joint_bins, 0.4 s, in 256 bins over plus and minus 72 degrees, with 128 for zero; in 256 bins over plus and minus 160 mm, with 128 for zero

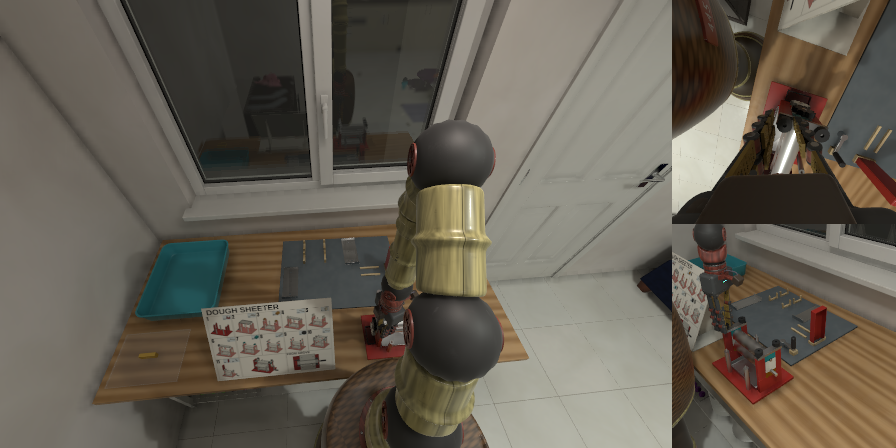R joints 31 19 26 135 123 0 118, 291 -154 183, -1 0 -100, 100 -4 -1, 31. Torso joints 383. Base. Camera 46 153 1094, 60 -31 -74, -46 -89 0

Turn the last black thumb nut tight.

128 128 127 128 84 128 84 59 128 128 128 128
